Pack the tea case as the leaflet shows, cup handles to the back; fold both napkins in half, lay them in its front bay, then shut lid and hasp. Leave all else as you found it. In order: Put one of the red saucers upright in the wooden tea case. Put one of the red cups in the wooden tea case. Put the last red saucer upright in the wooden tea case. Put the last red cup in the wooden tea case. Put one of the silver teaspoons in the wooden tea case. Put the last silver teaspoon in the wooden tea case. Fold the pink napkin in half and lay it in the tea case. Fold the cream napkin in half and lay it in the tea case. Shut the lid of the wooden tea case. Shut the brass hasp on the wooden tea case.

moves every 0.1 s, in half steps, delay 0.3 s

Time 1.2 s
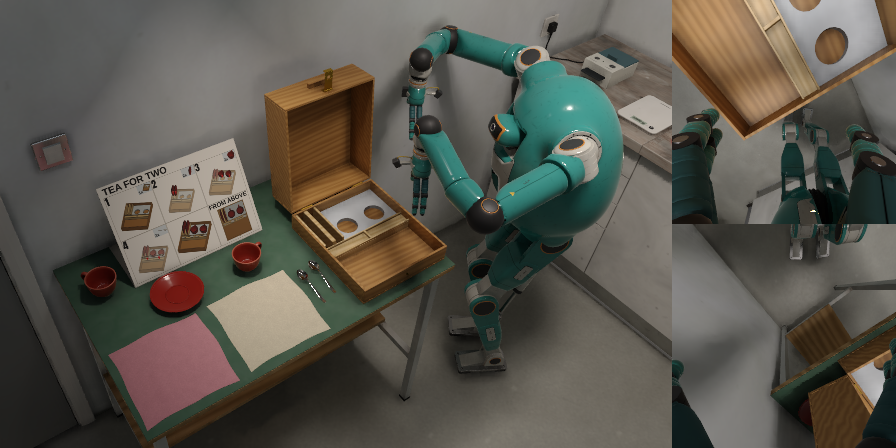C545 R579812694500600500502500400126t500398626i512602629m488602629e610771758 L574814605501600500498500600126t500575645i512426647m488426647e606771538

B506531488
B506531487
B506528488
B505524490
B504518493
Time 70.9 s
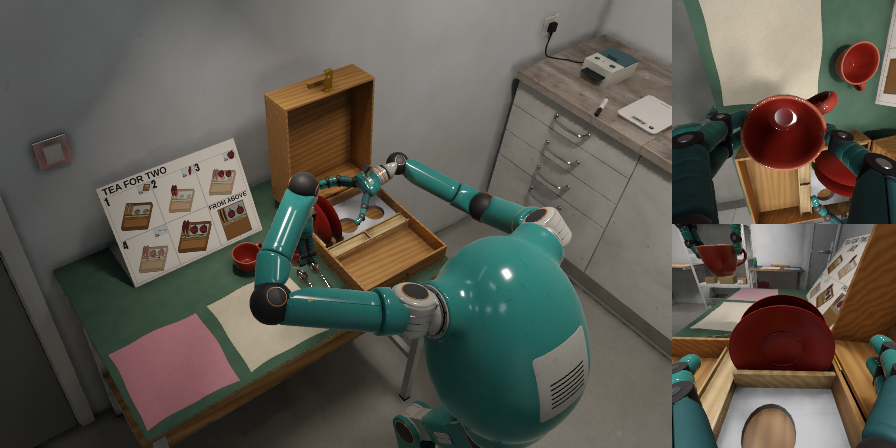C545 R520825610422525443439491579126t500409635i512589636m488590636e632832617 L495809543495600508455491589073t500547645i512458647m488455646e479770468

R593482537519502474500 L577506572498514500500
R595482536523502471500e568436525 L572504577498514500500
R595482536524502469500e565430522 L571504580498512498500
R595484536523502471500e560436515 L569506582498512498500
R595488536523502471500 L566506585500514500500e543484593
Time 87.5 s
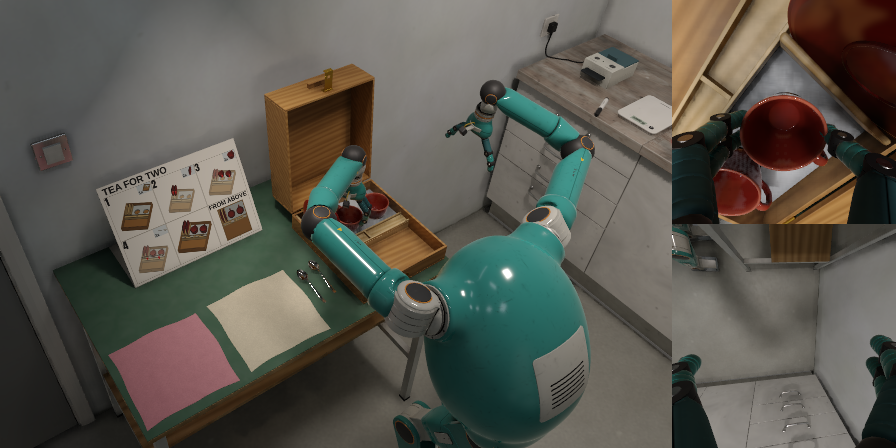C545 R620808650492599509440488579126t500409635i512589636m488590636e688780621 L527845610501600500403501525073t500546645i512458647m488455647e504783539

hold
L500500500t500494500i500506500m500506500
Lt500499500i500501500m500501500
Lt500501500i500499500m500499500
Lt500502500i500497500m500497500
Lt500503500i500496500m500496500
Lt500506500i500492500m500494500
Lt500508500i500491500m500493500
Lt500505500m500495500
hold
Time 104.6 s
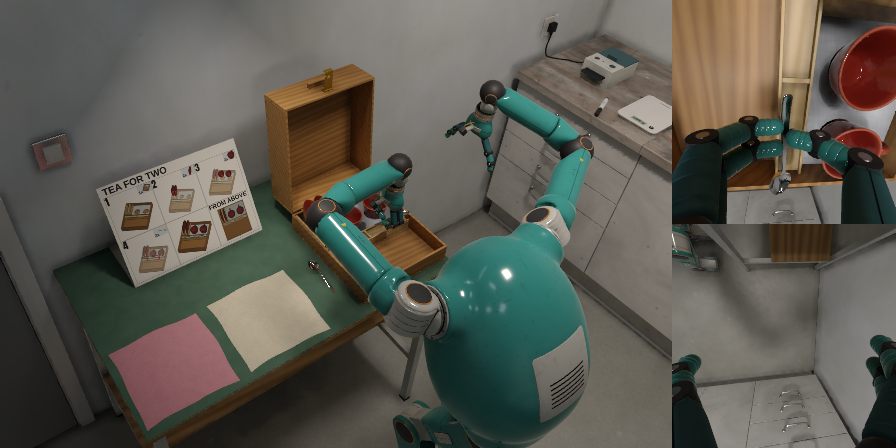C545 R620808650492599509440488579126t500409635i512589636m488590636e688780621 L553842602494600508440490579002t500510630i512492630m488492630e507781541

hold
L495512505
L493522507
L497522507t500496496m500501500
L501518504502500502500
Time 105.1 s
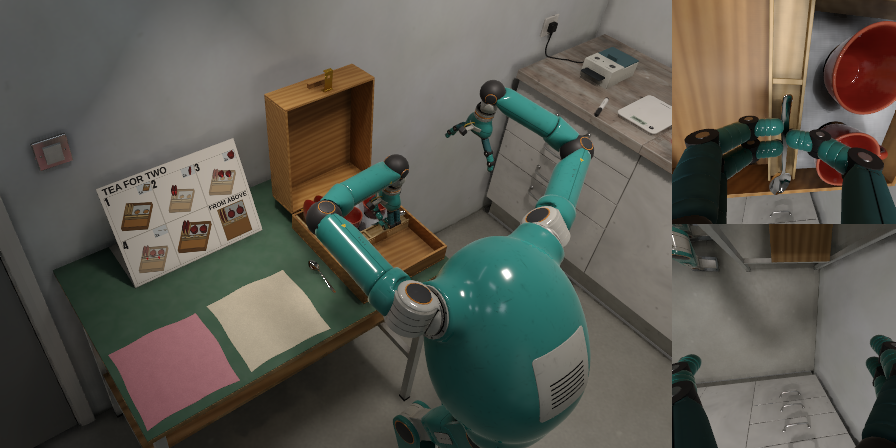C545 R620808650492599509440488579126t500409635i512589636m488590636e688780621 L551843603494599508440490579002t500510630i512492630m488492630e507782541

L502512502
L502504500500500500500
L500500500
hold
hold
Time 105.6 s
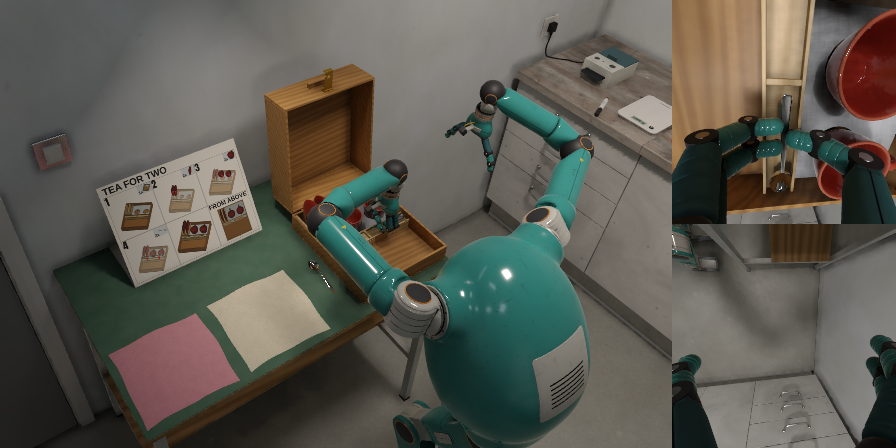C545 R620808650492599509440488579126t500409635i512589636m488590636e688780621 L551848604493599509440489579002t500510629i512491630m488492631e508784542

L500504500
L500510500
L500512500
L500510500
L500510500
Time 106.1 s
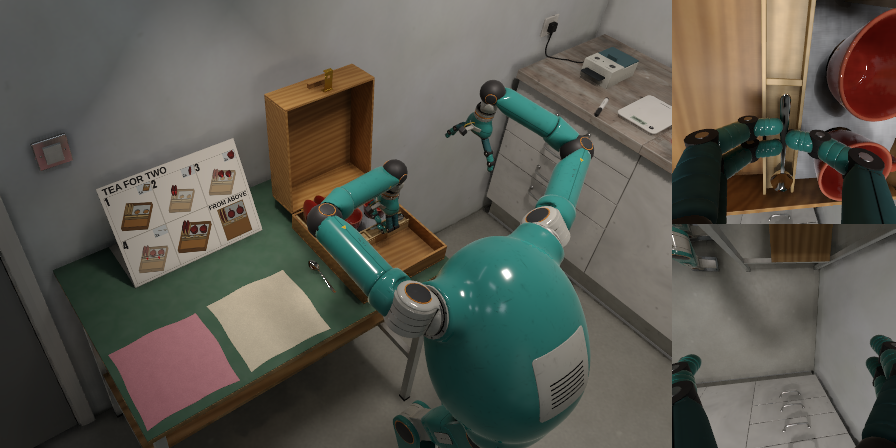C545 R620808650492599509440488579126t500409635i512589636m488590636e688780621 L551849604493599509440489579002t500510629i512491631m488491631e508785542

L500508500
Lt500497499i500504497m500503499
L500500500
hold
hold
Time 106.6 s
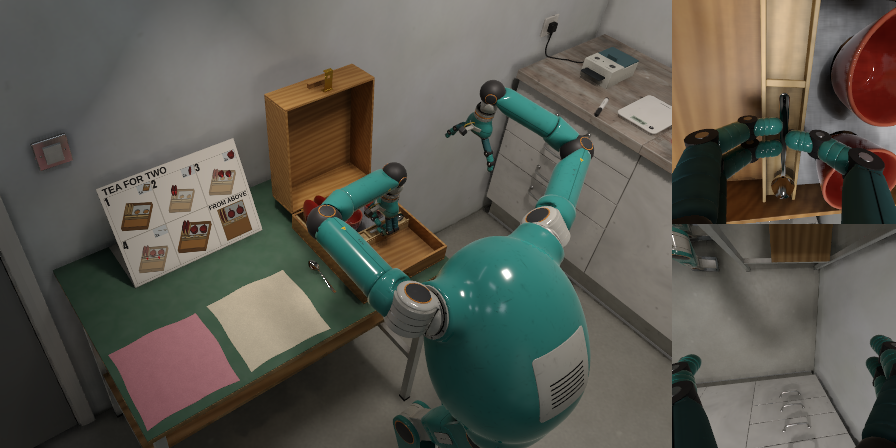C545 R620808650492599509440488579126t500409635i512589636m488590636e688780621 L551850604494599509440489579002t500510628i512490631m488492630e507786542

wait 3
Lt500498499i500503498m500501500
Lt500499500i500501500
Lt500501500i500499500m500499500
Lt500503500i500497500m500497500
Lt500504500i500495500m500496500
Lt500506500i500493500m500494500
Li500494500m500495500
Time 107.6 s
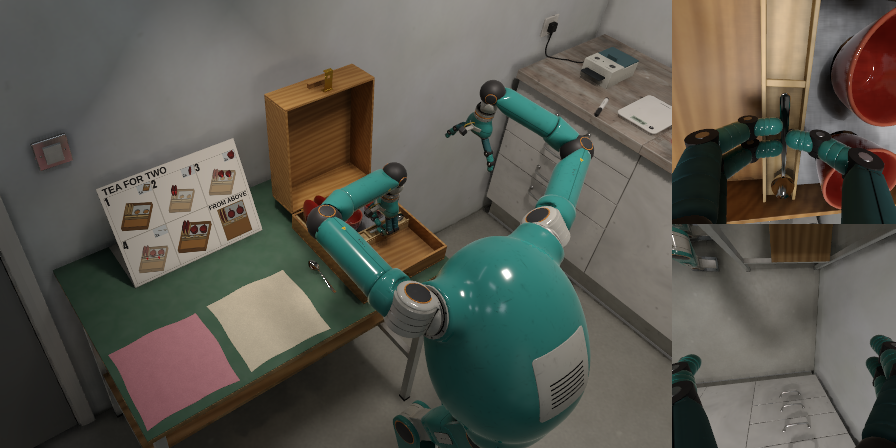C545 R620808650492599509440488579126t500409635i512589636m488590636e688780621 L551850604493599509440489579004t500511629i512490631m488491630e507786542

Li500494500m500496500
hold
hold
hold
Lm500499501
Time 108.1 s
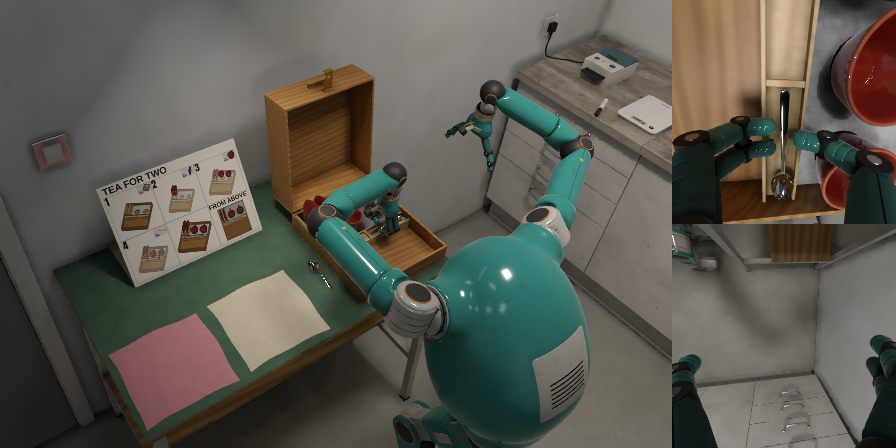C545 R620808650492599509440488579126t500409635i512589636m488590636e688780621 L551850604493599509440489579016t500517629i512484630m488485630e508786542

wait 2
L502484498i500499501
L503466495
L508450488i500501500
L511444475t500505501i500497500m500495500
L506450448498500498500t500513502i500489500m500487500
L497466421496502499500t500504500i500497500m500496500
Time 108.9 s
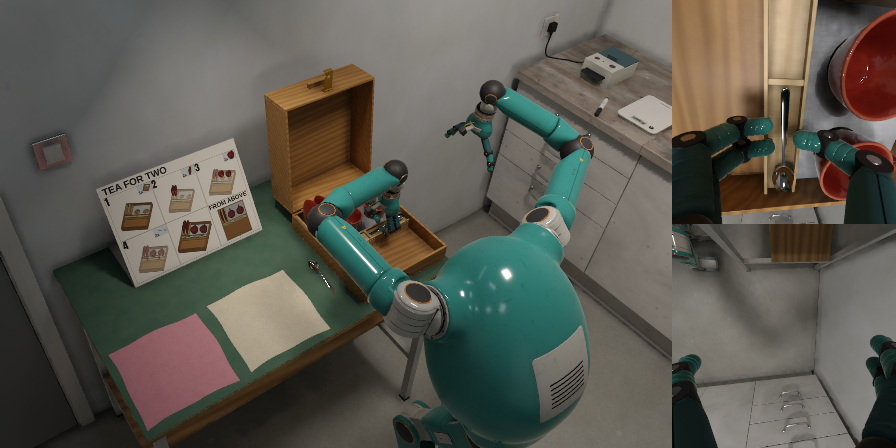C545 R620808650492599509440488579126t500409635i512589636m488590636e688780621 L552845603493599509440489579017t500517629i512482631m488484631e507782541

L482482408495502497500t500509500i500492500m500491500
L465496405495502497500t500510503i500487507m500486507
L447502408495502497500t500515510i500485511m500485511
L435502419495502497500t500514512
L423502430493502497500i500493506m500493506
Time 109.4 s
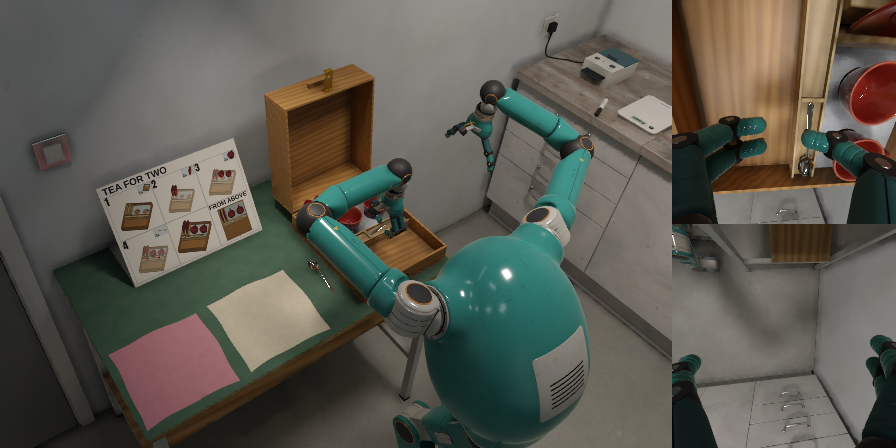C545 R620808650492599509440488579126t500409635i512589636m488590636e688780621 L551835585495600507441491580034t500526630i512475631m488475631e496777529

L417502439e453494405
L409502451495502497500e461494404
L403504464495502497500t500502501i500499501e471502414
L399508485493502497500t500500499e481502436
L404514501493502497500t500500499e490506461
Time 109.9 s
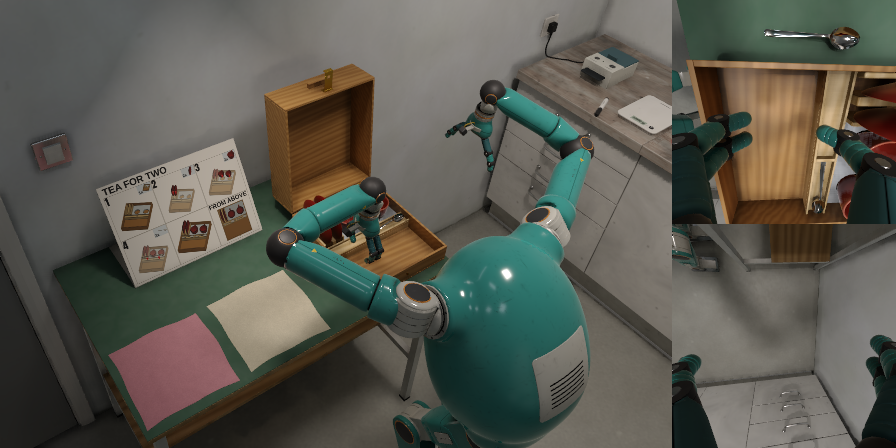C545 R620807650492599509440488579126t500409635i512589636m488590636e688780621 L531835565497600504442495581067t500542643i512459643m488459643e482777504

L432538505
L462564505
L486566503
L498552500
L500528500
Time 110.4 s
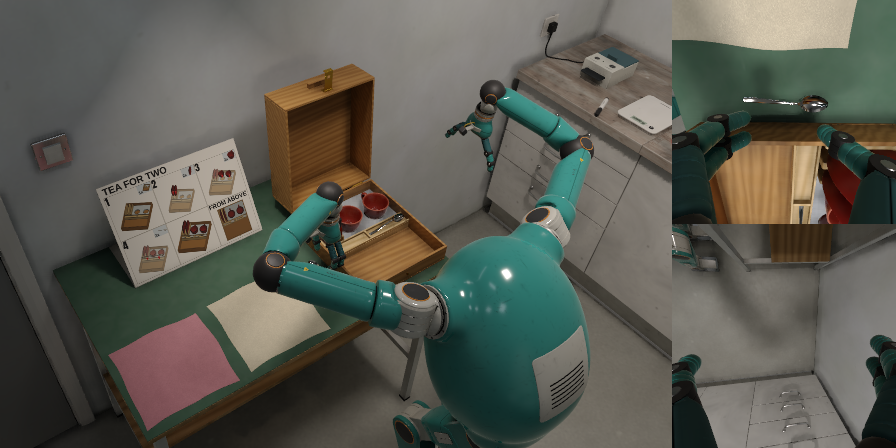C545 R620807650492599509440488579126t500409635i512589636m488590636e688780621 L508842562500600500443500582068t500543642i512458643m488458643e478781493

L500508500500502500500
hold
hold
L500500500
L500504500
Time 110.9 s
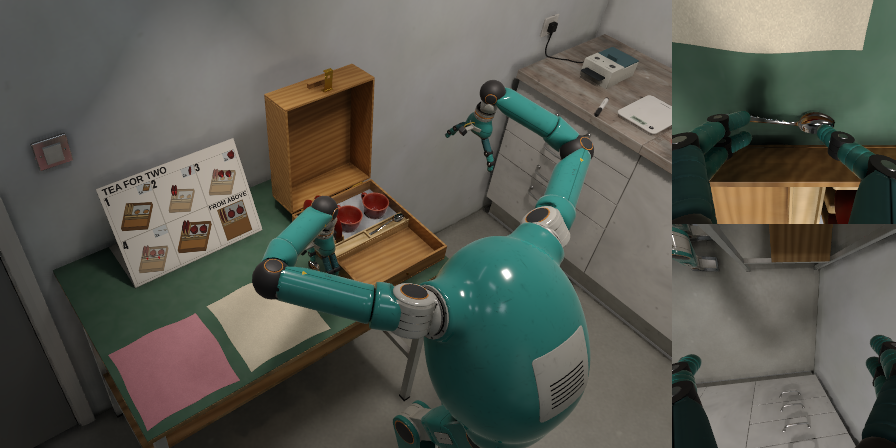C545 R620808650492599509440488579126t500409635i512589636m488590636e688780621 L507851562500600500444500583068t500543642i512458643m488458643e478785493

L500510500
L500512500
L498512500
L498510500
L500510500
L500510500
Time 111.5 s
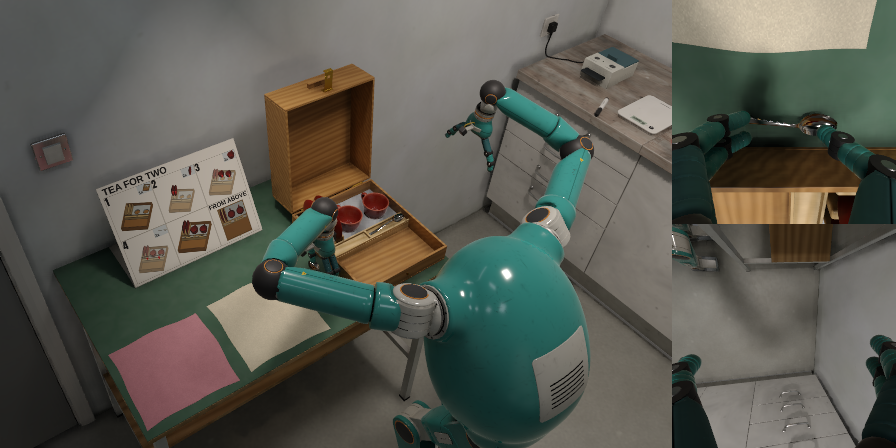C545 R620808650492599509440488579126t500409635i512589636m488590636e688780621 L507853562500600500444500583068t500543642i512458643m488458643e478786494

L500512500
L500512500
L500512500
L500500500
hold
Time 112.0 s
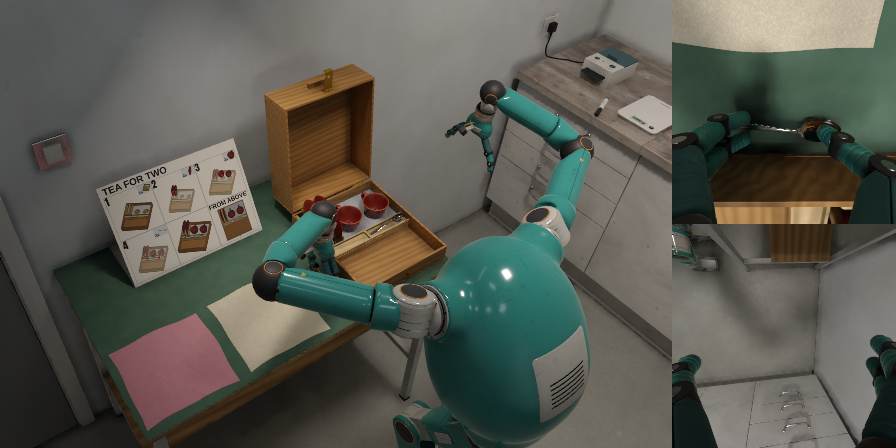C545 R620808650492599509440488579126t500409635i512589636m488590636e688780621 L506857562500600500444500583068t500543642i512458643m488458643e478787494

Lt500500501
hold
hold
hold
L493500493
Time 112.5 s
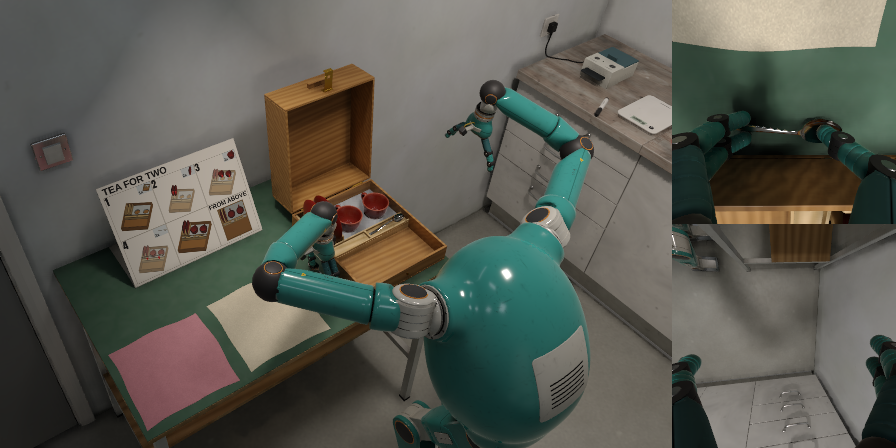C545 R620808650492599509440488579126t500409635i512589636m488590636e688780621 L506857562500600500444500583067t500543642i512458643m488458643e478787494

L486500489
L483502487
L481502487500502500500
L483500487
L483500487
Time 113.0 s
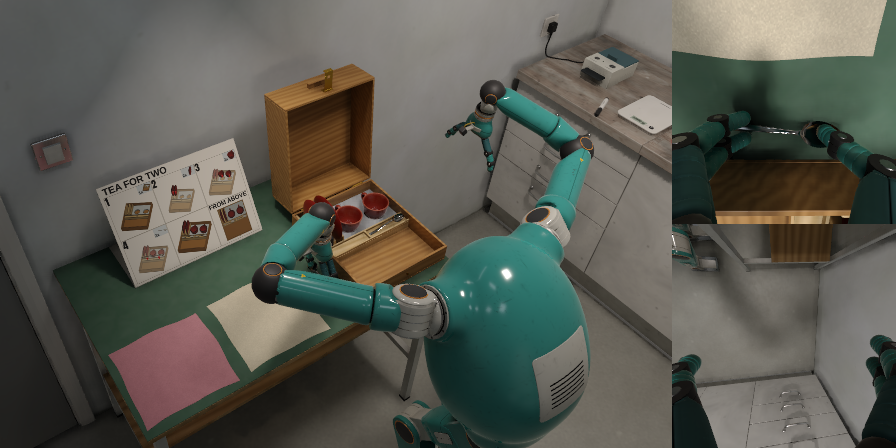C545 R620808650492599509440488579126t500409635i512589636m488590636e688780621 L504857560500600500444500583067t500543643i512458643m488458643e478787491

L484500489
L484500489
hold
L498496498
L500476500
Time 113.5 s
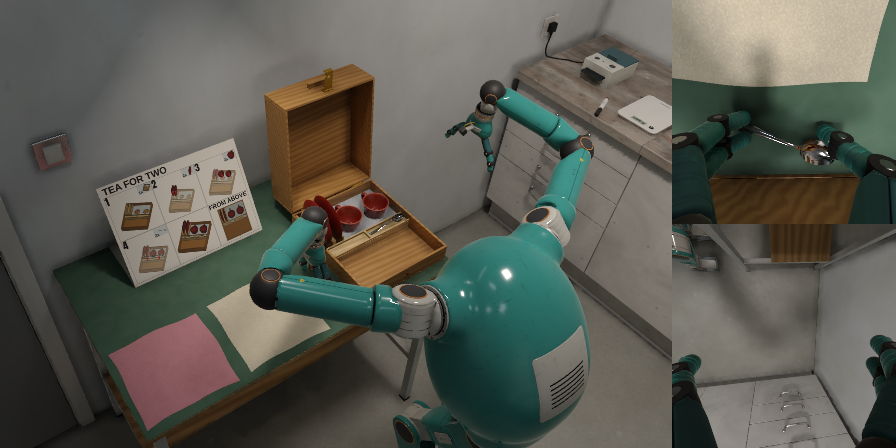C545 R620808650492599509440488579126t500409635i512589636m488590636e688780621 L499857556500600500445500583067t500543643i512458643m488458643e477786486

L500458500500498500500t500498497i500502497m500502498
L500466500500486500500t500496499i500503500m500503500
L500484500500474500500t500498498i500503496m500503496
L500496500500468500500t500497498i500501500m500501500
L500498500500464500500t500493499i500506499m500505499
